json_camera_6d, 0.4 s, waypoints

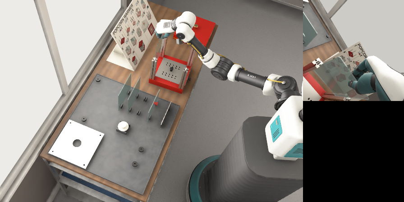R 55 -346 1702, -6 23 97, -98 -18 -2, 0, tips 14 40 124, 20 54 126, 4 52 124, -13 49 121, -27 49 109. Base. Camera 1583, 8 -51 -86
{"arm": {"position": [0.055, -0.346, 1.702], "rotation": [-0.175, 0.956, -0.237, -0.983, -0.184, -0.017], "gripper": 0.000, "thumb": [0.014, 0.040, 0.124], "index": [0.020, 0.054, 0.126], "middle": [0.004, 0.052, 0.124], "ring": [-0.013, 0.049, 0.121], "little": [-0.027, 0.049, 0.109]}, "base": [0.000, 0.000, 0.000]}

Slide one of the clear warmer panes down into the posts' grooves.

{"arm": {"position": [0.050, -0.305, 1.770], "rotation": [-0.173, 0.956, -0.238, -0.983, -0.182, -0.016], "gripper": 0.000, "thumb": [0.014, 0.068, 0.111], "index": [0.020, 0.032, 0.115], "middle": [0.005, 0.044, 0.120], "ring": [-0.012, 0.047, 0.120], "little": [-0.027, 0.049, 0.109]}, "base": [0.000, 0.000, 0.000]}
